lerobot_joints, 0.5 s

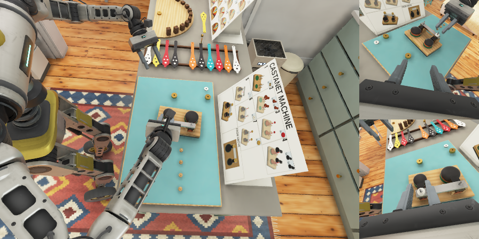R joints 65 60 -88 110 -76 26 -40, 452 -104 115, 30 76 -58, 93 -36 1, 29. L joints 23 50 -25 111 -89 61 -42, 446 146 150, 28 -77 -57, -94 -34 0, 54. Torso joints 444. Base. Camera 367 -435 745, 18 44 -88, 97 -24 8
{"right_j1.pos": 65.3, "right_j2.pos": 59.8, "right_j3.pos": -87.7, "right_j4.pos": 109.5, "right_j5.pos": -76.0, "right_j6.pos": 26.4, "right_j7.pos": -40.0, "right_grip.pos": 26, "left_j1.pos": 23.1, "left_j2.pos": 50.3, "left_j3.pos": -25.0, "left_j4.pos": 111.0, "left_j5.pos": -88.8, "left_j6.pos": 61.2, "left_j7.pos": -41.5, "left_grip.pos": 49, "t1.pos": 444.3, "forward.pos": 0.0, "left.pos": 0.0, "turn_left.pos": 0.0}

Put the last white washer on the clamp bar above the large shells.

{"right_j1.pos": 65.4, "right_j2.pos": 67.5, "right_j3.pos": -81.8, "right_j4.pos": 111.4, "right_j5.pos": -65.4, "right_j6.pos": 33.5, "right_j7.pos": -49.0, "right_grip.pos": 26, "left_j1.pos": 23.1, "left_j2.pos": 50.3, "left_j3.pos": -25.0, "left_j4.pos": 111.0, "left_j5.pos": -88.8, "left_j6.pos": 61.3, "left_j7.pos": -41.6, "left_grip.pos": 49, "t1.pos": 444.3, "forward.pos": 0.2, "left.pos": 0.0, "turn_left.pos": 0.0}
